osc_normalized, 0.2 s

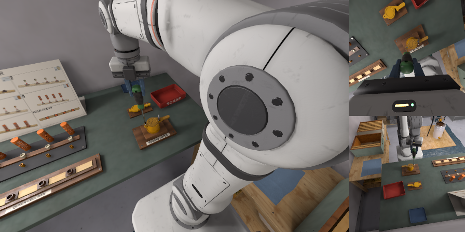R 400 28 265, 0 0 -100, -42 -91 0, 31. Camera -8 107 562, 59 -33 -73, -49 -87 0

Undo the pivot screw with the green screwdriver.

[0.001, 0.003, 0.032, 0.000, 0.001, 0.332, 1.00]
